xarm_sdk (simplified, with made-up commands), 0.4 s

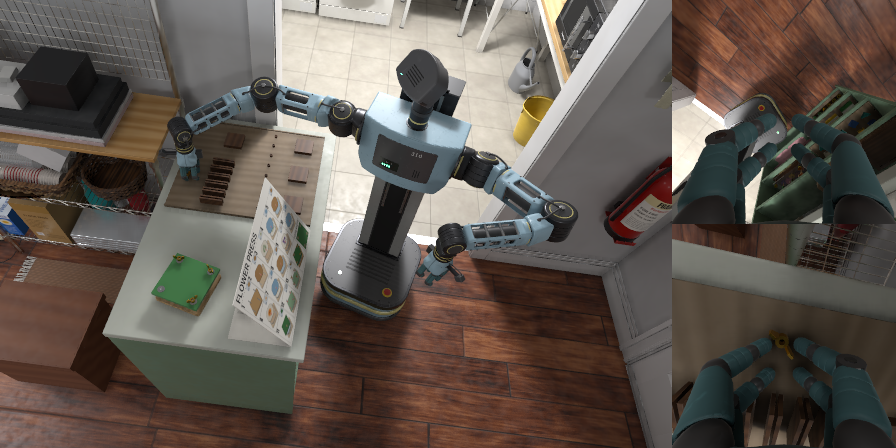R 313 -707 843, 0 0 -100, -88 -48 0, 22, tips 19 -20 131, 19 18 131, -19 18 131, -19 -18 130. L 386 213 938, -1 0 -100, 87 -50 -1, 15, tips 18 15 131, 19 -16 131, -19 -15 131, -19 16 131. Base. Camera 1131 88 2142, -54 -15 -83, -39 92 9
right.set_servo_cartesian([312.8, -707.5, 843.0, 179.7, 0.1, -61.6])
right.set_gripper_position(165)
right.move_thumb(18.5, -19.9, 130.6)
right.move_index(18.6, 17.9, 130.8)
right.move_middle(-18.6, 17.8, 130.8)
right.move_ring(-18.6, -17.9, 130.5)
left.set_servo_cartesian([386.4, 213.5, 938.0, -179.7, 0.1, 60.1])
left.set_gripper_position(113)
left.move_thumb(18.4, 15.5, 131.1)
left.move_index(18.6, -15.6, 131.2)
left.move_middle(-18.6, -15.4, 131.4)
left.move_ring(-18.6, 15.8, 130.9)
base.move(0.0, 0.0, 0.0)

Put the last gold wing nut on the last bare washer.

right.set_servo_cartesian([313.9, -710.2, 874.9, 179.7, 0.1, -54.5])
right.set_gripper_position(64)
right.move_thumb(18.5, -18.8, 130.8)
right.move_index(18.6, 18.3, 131.0)
right.move_middle(-18.6, 19.0, 130.9)
right.move_ring(-18.6, -18.3, 131.1)
left.set_servo_cartesian([386.5, 213.3, 938.0, -179.7, 0.1, 60.1])
left.set_gripper_position(114)
left.move_thumb(18.4, 15.9, 131.1)
left.move_middle(-18.6, -15.2, 131.2)
left.move_ring(-18.6, 15.9, 130.8)
base.move(0.2, 0.1, 0.0)
